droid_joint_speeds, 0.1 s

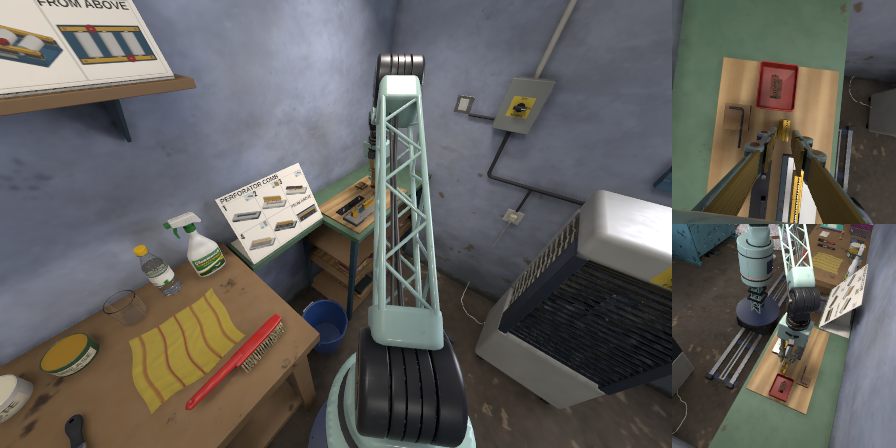R joints 54 58 64 -6 53 -139, 609 -844 951, -2 -12 -99, -100 2 2, 29. Torso joints 162. Base. Camera 36 147 1600, 50 -57 -65, -75 -66 0

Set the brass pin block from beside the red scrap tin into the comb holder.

[0.02, 0.03, -0.06, 0.10, 0.13, -0.12, 0.83, 0.000, 0.000, 0.000, 0.00]
